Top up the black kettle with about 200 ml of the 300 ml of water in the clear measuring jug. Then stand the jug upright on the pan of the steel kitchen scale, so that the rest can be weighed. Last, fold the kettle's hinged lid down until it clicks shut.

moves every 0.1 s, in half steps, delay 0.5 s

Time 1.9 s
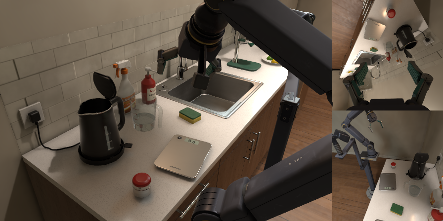C531 R512560386481580556402482491096e576557322

hold
R498502506499502502500
R492508516496506502500
R482516532492510506500
R473524548488516511500
R466534566483522514500
R459542583479528516460
R459550593475532521460
R462558599473536527460
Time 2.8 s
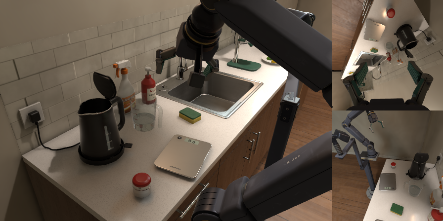C531 R510562390481582555402480496096e574555323

R468564601471536528460
R474566600467536530462
R482566594469536528500
R489558585473532527500
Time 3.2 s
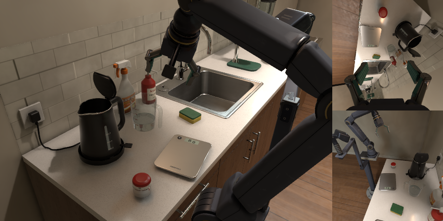C531 R502571407480588544407469520086e561546330

R493552580475530526500e333506564
R495556587474532528500e350532599
R499568598469534531500
R497572601466534534500
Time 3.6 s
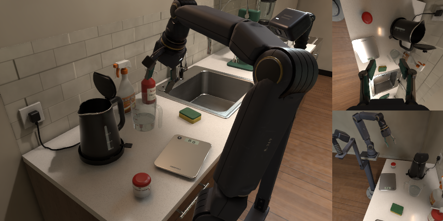C531 R497586429471591528425460553051e539539343

R501574602465534533500
R502572603463534532500
R501568602466532532500
R498566597469528528500
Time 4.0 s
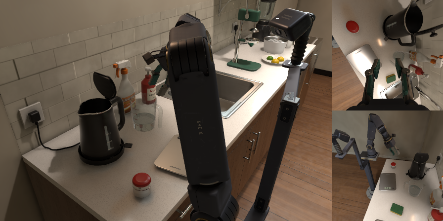C531 R496599448457589517450461578040e507546365

R492562587471524525500
R488554571476518522500
R485542553484514516500
R485530534492510509500
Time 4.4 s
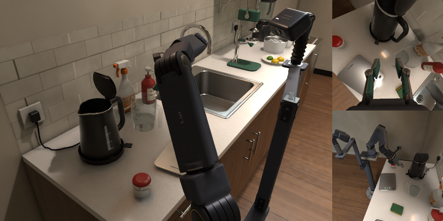C531 R497615471439579507480477595040e509565396

R483518517496504505500
R489508507
hold
hold
